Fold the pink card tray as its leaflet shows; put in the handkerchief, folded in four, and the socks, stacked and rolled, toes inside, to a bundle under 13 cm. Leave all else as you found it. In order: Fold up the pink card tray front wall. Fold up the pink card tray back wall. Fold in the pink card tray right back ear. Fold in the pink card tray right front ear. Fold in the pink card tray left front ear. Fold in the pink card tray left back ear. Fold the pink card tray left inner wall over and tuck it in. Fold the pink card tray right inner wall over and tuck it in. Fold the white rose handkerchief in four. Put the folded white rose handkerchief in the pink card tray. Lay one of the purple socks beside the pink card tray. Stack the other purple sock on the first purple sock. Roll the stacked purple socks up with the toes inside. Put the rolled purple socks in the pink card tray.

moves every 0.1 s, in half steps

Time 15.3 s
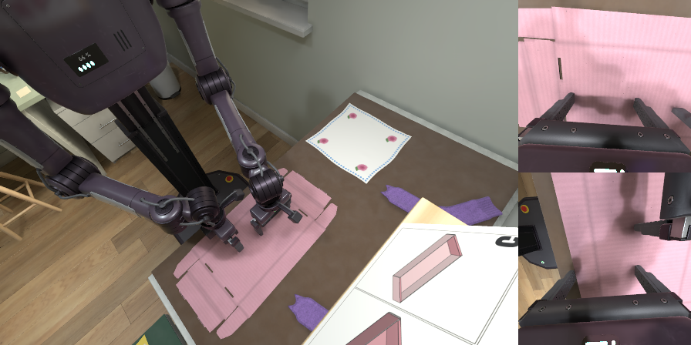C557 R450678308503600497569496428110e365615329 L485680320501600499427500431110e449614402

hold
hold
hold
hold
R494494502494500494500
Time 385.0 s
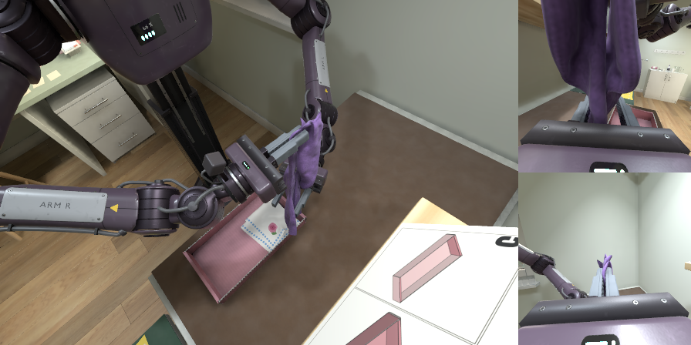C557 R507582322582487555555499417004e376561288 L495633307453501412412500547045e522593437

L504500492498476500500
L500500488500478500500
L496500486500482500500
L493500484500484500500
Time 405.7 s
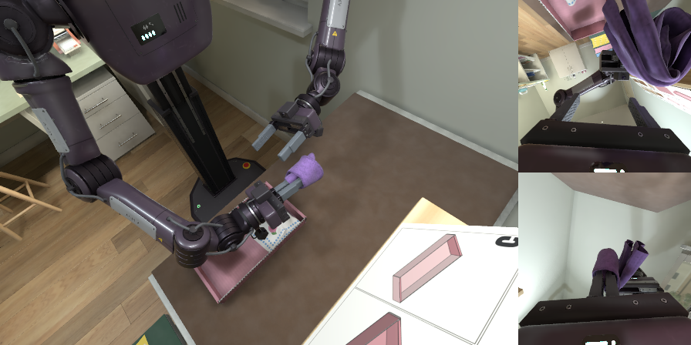C557 R508624324583493555450534579004e387606323 L487612335435516426564459435090e542551444

L500494504509488474497
L500494504509488474500e499478526
L500494506509488476500
L500492506509486476500
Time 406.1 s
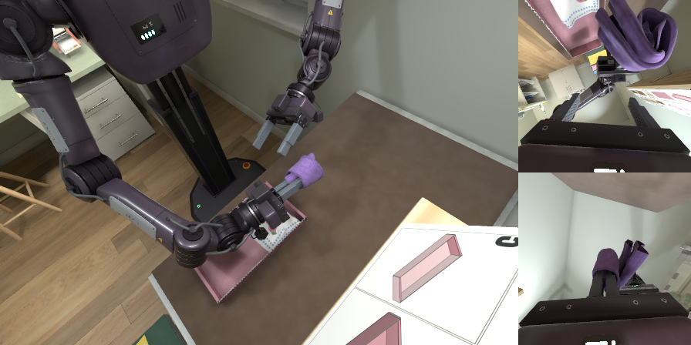C557 R508624324583494555450534579004e387605323 L488611335446532422561451438088e542546450

L502490506509486474500
L502490506509486474500
L504490506509486476500
L506490504509488476500
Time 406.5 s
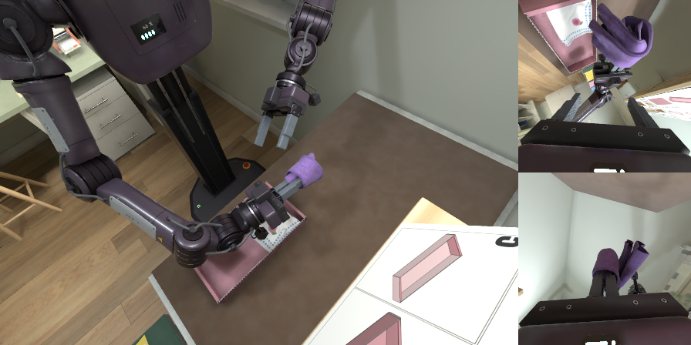C557 R508624324583494555450534579004e387605323 L489609337463546420558444441087e542542454

L510490504509488476500
L512492504509486476500
L514496502509486476500
L516500501511486476500
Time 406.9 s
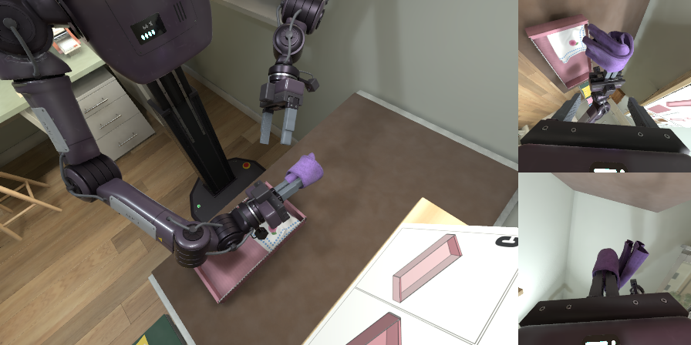C557 R508624324583494555450534579004e387605323 L493608337480557420553437442087e542538453

L518502499511486474500
L516504499509488474500
L516506499509488476500
L514506500509486476500
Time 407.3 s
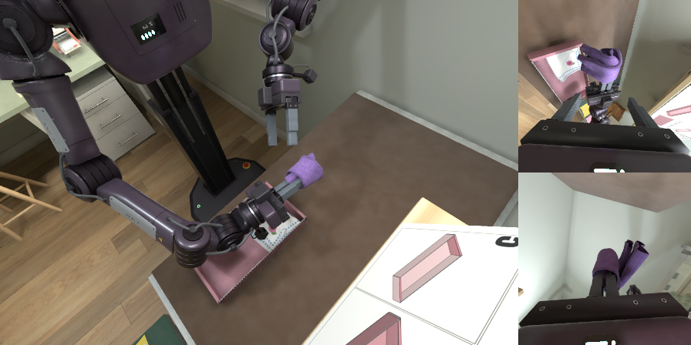C557 R508624324583494555450534579004e387605323 L497610337500565424546432442087e543535446

L514504500509486476500
L514504500509486474500
L514506500509486474500e497480424
L512506500509486476500e493482414
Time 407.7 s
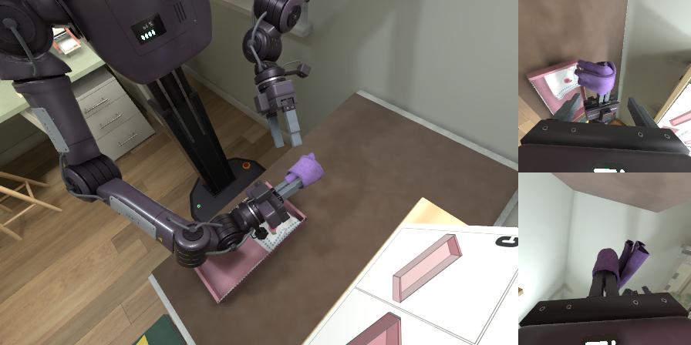C557 R508624324583494555450534579004e387605323 L500611337518567428539428442087e543531432

L510504500509488478500
L506502500507490482500
L504500502504492488500
L500498504502496494500
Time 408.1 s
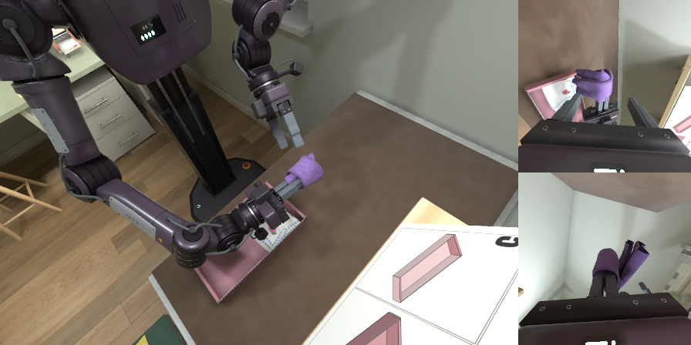C557 R508624323583493555450534579004e387605323 L502611336533567433533426442087e540531418

hold
hold
hold
hold
hold
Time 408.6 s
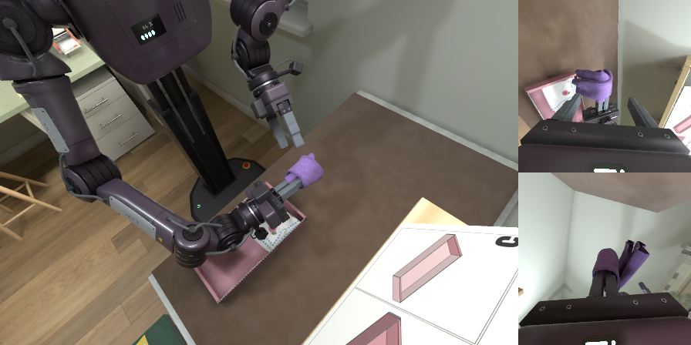C557 R508624323583494555450534579004e387605323 L502611336533567434533426442087e540531417

R498498502 L496500502
hold
hold
hold
L502504500
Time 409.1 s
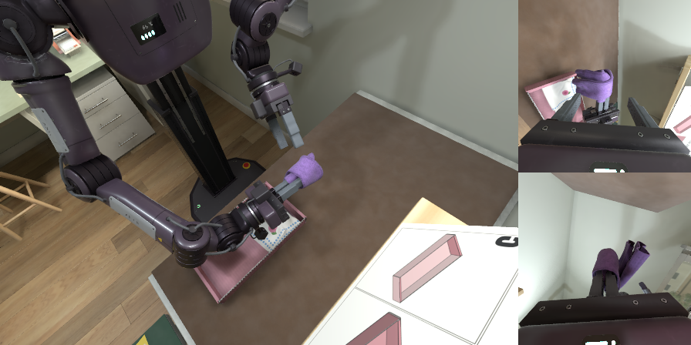C557 R508624323583494555450534579004e387605323 L502611336533567434533426442087e540531416

L504508498
L504512496
L504516494
L506520492
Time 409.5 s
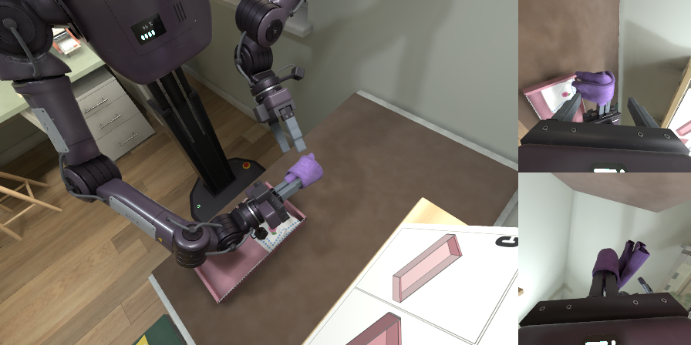C557 R508624323583494555450534579004e387605323 L504615335533567434533426442087e540532417

L508522490498500498500
L508522488
L508522486
L511520484
